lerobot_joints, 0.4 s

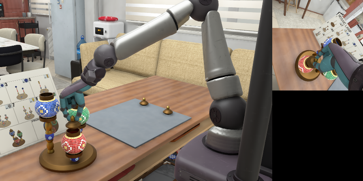R joints 24 30 65 107 -50 29 31, 488 259 186, -1 -1 -100, 80 60 -1, 3, tips 15 35 124, 16 60 125, 7 45 63, -10 43 56, -22 42 51. Torso joints 594. Base. Camera -220 772 566, 61 -73 -31, -76 -65 2
{"j1.pos": 23.8, "j2.pos": 29.6, "j3.pos": 65.2, "j4.pos": 107.1, "j5.pos": -50.5, "j6.pos": 29.3, "j7.pos": 30.9, "grip.pos": 3, "thumb_x.pos": 15.2, "thumb_y.pos": 34.5, "thumb_z.pos": 124.1, "index_x.pos": 15.8, "index_y.pos": 60.3, "index_z.pos": 125.1, "middle_x.pos": 6.8, "middle_y.pos": 44.8, "middle_z.pos": 62.7, "ring_x.pos": -10.2, "ring_y.pos": 42.6, "ring_z.pos": 55.6, "little_x.pos": -22.0, "little_y.pos": 41.6, "little_z.pos": 50.7, "t1.pos": 594.3, "forward.pos": 0.0, "left.pos": 0.0, "turn_left.pos": 0.0}

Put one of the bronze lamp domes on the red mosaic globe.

{"j1.pos": 23.5, "j2.pos": 29.7, "j3.pos": 64.6, "j4.pos": 107.5, "j5.pos": -51.1, "j6.pos": 27.9, "j7.pos": 31.4, "grip.pos": 0, "thumb_x.pos": 16.2, "thumb_y.pos": 45.2, "thumb_z.pos": 120.7, "index_x.pos": 16.9, "index_y.pos": 49.6, "index_z.pos": 122.0, "middle_x.pos": 6.7, "middle_y.pos": 44.8, "middle_z.pos": 62.6, "ring_x.pos": -10.7, "ring_y.pos": 42.1, "ring_z.pos": 56.0, "little_x.pos": -21.6, "little_y.pos": 41.6, "little_z.pos": 50.7, "t1.pos": 594.3, "forward.pos": -0.1, "left.pos": 0.0, "turn_left.pos": 0.0}
